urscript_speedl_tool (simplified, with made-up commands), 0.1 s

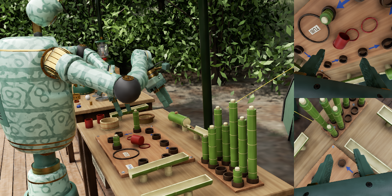R 55 371 1441, 45 88 -15, -32 1 -95, 45. L -149 470 1721, 31 94 -15, 43 0 91, 76. Base. Camera 660, -2 23 97, 100 8 0

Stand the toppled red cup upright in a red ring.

right: speedl(in_tool([0.005, 0.001, 0.003, 0.00, 0.00, 0.00]), a=5)
right: rq_move(151)
left: speedl(in_tool([0.040, 0.021, 0.230, 0.28, -0.26, 0.65]), a=5)
left: rq_move(79)
set_base([0.000, 0.000, 0.00])
